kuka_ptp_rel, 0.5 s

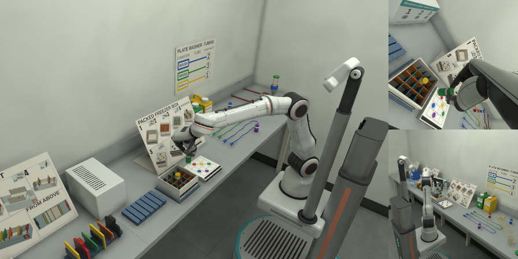R joints -59 17 82 -74 97 27, 487 389 174, 2 -42 -91, 100 2 1, 9, tips 23 45 176, 23 86 178, 9 64 89, -14 61 79, -31 60 72. Torso joints 329. Base. Camera -196 1258 945, 52 -69 -50, -78 -62 4

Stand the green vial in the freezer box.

PTP_REL {A1 -2.11, A2 2.97, A3 -0.03, A4 0.07, A5 -0.66, A6 4.24}
GRIP(0.0)
